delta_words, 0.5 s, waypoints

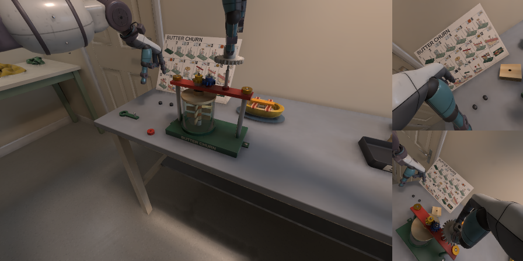R 87 69 445, 1 100 0, 17 0 99, 12, tips 22 35 153, 23 79 155, 9 56 78. L -184 229 705, 0 100 0, -45 0 -89, 85, tips 21 13 152, 22 -129 153, 9 -54 93. Base. Camera 371, 0 61 79, 100 0 0

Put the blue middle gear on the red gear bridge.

R down 11 near 2 ccw 2 close 12t501517495i502482495m500500500 L down 5 close 18t500485501i500509502m500500500
